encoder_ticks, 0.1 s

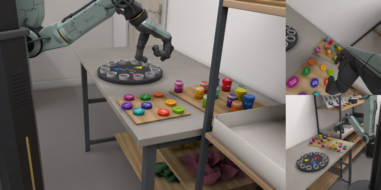R joints 62 -11 135 13 -89 -19, 313 -297 989, 0 0 -100, 78 -63 0, 31, tips 21 21 131, 21 91 132, 8 53 90, -13 48 80. Torso joints 753. Base. Camera -563 -766 1273, 80 46 -39, 51 -86 3
2750,1925,3579,2201,1038,1832,31,21,21,131,21,91,132,8,53,90,-13,48,80,753,0,0,2048

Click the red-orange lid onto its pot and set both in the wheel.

2753,1919,3565,2193,1060,1840,32,21,21,131,21,91,132,8,53,90,-13,48,80,753,0,0,2049
